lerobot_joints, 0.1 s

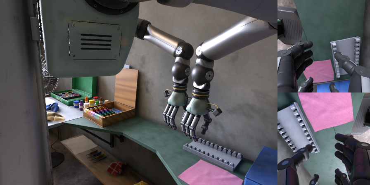R joints 87 11 -110 96 -69 -8 -8, 466 -9 137, 3 1 -100, -100 -5 -3, 50, tips 0 -34 145, 23 33 147, 0 33 147, -23 33 147. L joints 87 26 -111 106 -69 -10 -9, 459 106 136, 2 0 -100, 100 5 2, 49, tips 0 34 145, 23 -33 147, 0 -33 147, -23 -33 147. Torso joints 884. Base. Camera -29 -483 454, 43 87 -24, 90 -44 2
{"right_j1.pos": 86.5, "right_j2.pos": 11.0, "right_j3.pos": -109.7, "right_j4.pos": 96.2, "right_j5.pos": -69.4, "right_j6.pos": -7.6, "right_j7.pos": -8.2, "right_grip.pos": 39, "right_thumb_x.pos": 0.0, "right_thumb_y.pos": -34.1, "right_thumb_z.pos": 145.1, "right_index_x.pos": 23.0, "right_index_y.pos": 33.2, "right_index_z.pos": 146.7, "right_middle_x.pos": 0.0, "right_middle_y.pos": 33.2, "right_middle_z.pos": 146.5, "right_ring_x.pos": -23.0, "right_ring_y.pos": 32.9, "right_ring_z.pos": 146.5, "left_j1.pos": 87.1, "left_j2.pos": 25.9, "left_j3.pos": -111.2, "left_j4.pos": 105.7, "left_j5.pos": -68.9, "left_j6.pos": -9.7, "left_j7.pos": -8.6, "left_grip.pos": 39, "left_thumb_x.pos": 0.0, "left_thumb_y.pos": 33.9, "left_thumb_z.pos": 145.1, "left_index_x.pos": 23.0, "left_index_y.pos": -32.7, "left_index_z.pos": 146.8, "left_middle_x.pos": 0.0, "left_middle_y.pos": -32.8, "left_middle_z.pos": 146.6, "left_ring_x.pos": -23.0, "left_ring_y.pos": -32.9, "left_ring_z.pos": 146.7, "t1.pos": 884.4, "forward.pos": 0.0, "left.pos": 0.0, "turn_left.pos": 0.0}

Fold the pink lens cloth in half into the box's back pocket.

{"right_j1.pos": 87.2, "right_j2.pos": 17.5, "right_j3.pos": -111.2, "right_j4.pos": 100.4, "right_j5.pos": -68.0, "right_j6.pos": -7.8, "right_j7.pos": -14.9, "right_grip.pos": 46, "right_thumb_x.pos": 0.0, "right_thumb_y.pos": -38.3, "right_thumb_z.pos": 145.1, "right_index_x.pos": 23.0, "right_index_y.pos": 37.5, "right_index_z.pos": 146.7, "right_middle_x.pos": 0.0, "right_middle_y.pos": 37.5, "right_middle_z.pos": 146.5, "right_ring_x.pos": -23.0, "right_ring_y.pos": 37.2, "right_ring_z.pos": 146.5, "left_j1.pos": 86.1, "left_j2.pos": 19.8, "left_j3.pos": -110.4, "left_j4.pos": 103.6, "left_j5.pos": -69.4, "left_j6.pos": -9.4, "left_j7.pos": -0.9, "left_grip.pos": 46, "left_thumb_x.pos": 0.0, "left_thumb_y.pos": 39.0, "left_thumb_z.pos": 145.1, "left_index_x.pos": 23.0, "left_index_y.pos": -37.1, "left_index_z.pos": 146.8, "left_middle_x.pos": 0.0, "left_middle_y.pos": -37.1, "left_middle_z.pos": 146.6, "left_ring_x.pos": -23.0, "left_ring_y.pos": -37.3, "left_ring_z.pos": 146.7, "t1.pos": 884.6, "forward.pos": 0.0, "left.pos": 0.1, "turn_left.pos": 0.0}
